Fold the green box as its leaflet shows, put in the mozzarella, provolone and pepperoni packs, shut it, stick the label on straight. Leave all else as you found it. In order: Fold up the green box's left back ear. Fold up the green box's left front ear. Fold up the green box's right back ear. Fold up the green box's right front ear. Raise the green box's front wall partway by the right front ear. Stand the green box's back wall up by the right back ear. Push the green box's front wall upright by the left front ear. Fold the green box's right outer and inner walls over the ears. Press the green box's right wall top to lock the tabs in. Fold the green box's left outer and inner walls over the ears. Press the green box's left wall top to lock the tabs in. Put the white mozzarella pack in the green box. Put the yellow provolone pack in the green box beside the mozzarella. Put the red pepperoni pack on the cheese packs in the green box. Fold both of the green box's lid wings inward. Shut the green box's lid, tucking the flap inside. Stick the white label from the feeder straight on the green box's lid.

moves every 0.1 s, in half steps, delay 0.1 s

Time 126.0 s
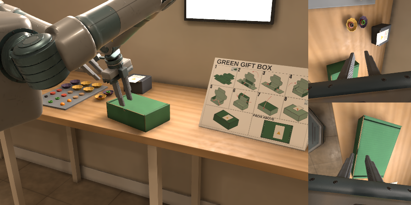C521 R467624585517597520560474576036e503509520 L433612643553575539532439572032e320532633

R567486504493424495500e545508455 L556512624539518472500e497564503
R568488507491420495500e531508469 L562530607540514473500e519584507
R568488507491420495500e544522459 L564546584539510476500
R566486508491420495500e544528459 L549544551528506483500
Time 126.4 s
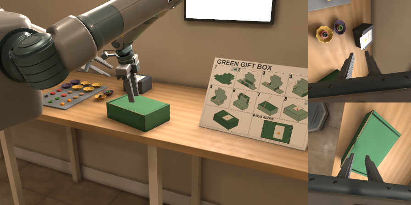C521 R477621586511597521526477594036e509508513 L443614663567557547528422555035e320541634

R566488506493420495500e545536459
R566488506493418495500 L513508505
R567488504493418495500
R566486506492418493500 L501498498503500499500
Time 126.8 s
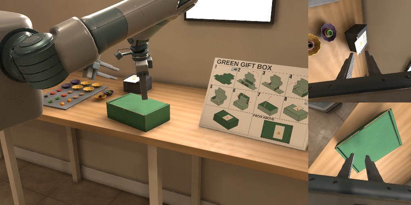C521 R487619588504598520483481597036e516512506 L449620670572547551524414545035e324550635

R568488507492420493500 L501498498
R566488508492420493500 L501498498
R564490505493424495500
R546492503495444496500
